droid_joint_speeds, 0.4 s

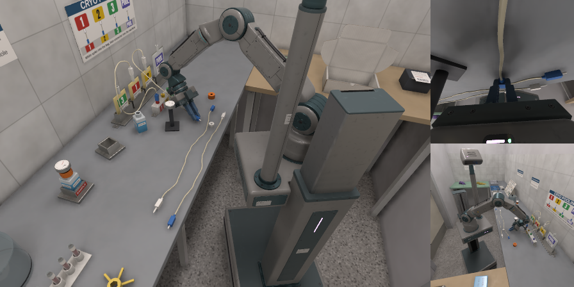R joints -43 51 15 86 -4 83 14, 309 370 23, -46 -45 -77, 70 -71 0, 13. Torso joints 515. Base. Camera -594 397 711, 72 -9 -69, -10 -99 3

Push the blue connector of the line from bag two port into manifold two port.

[0.07, -0.39, 0.02, 0.37, -0.07, -0.31, -0.08, 1.00, 0.000, 0.000, 0.000, 0.000]
